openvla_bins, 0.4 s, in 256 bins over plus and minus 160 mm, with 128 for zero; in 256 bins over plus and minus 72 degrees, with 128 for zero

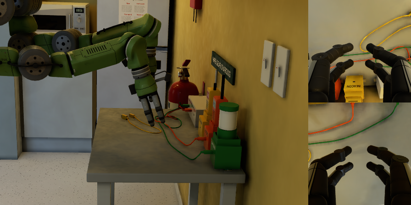R 9 53 1523, 31 92 23, 1 24 -97, 28, tips 18 -22 147, 18 22 147, -18 22 147, -18 -21 147. L -28 -22 1680, -3 97 25, 3 -25 97, 23, tips 19 19 146, 18 -20 146, -18 -20 147, -18 20 146. Base. Camera 552, 3 -97 -26

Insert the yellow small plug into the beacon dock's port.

130 130 126 128 128 128 56 128 128 128 128 128 128 128 128 128 128 128 128 130 129 126 128 128 128 47 128 128 128 128 128 128 128 128 128 128 128 128 119 140 128
